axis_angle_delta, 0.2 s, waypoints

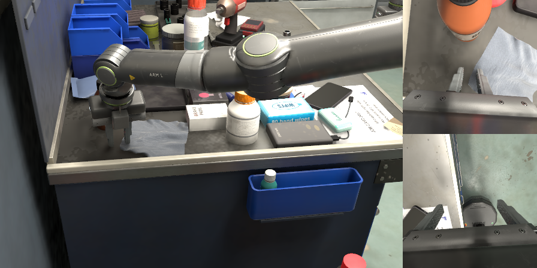R 596 65 992, 0 0 -100, 0 -100 0, 110. L 340 832 915, 24 4 -97, 16 -99 0, 26. Camera -534 794 1496, 82 -14 -55, -15 -99 3

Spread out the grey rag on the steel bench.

right position: 0.0 0.0 0.0; rotation: 0.80 -0.55 0.24 0.1
left position: 0.0 0.0 -0.3; rotation: -0.66 0.67 0.33 0.2; gripper: 2.2
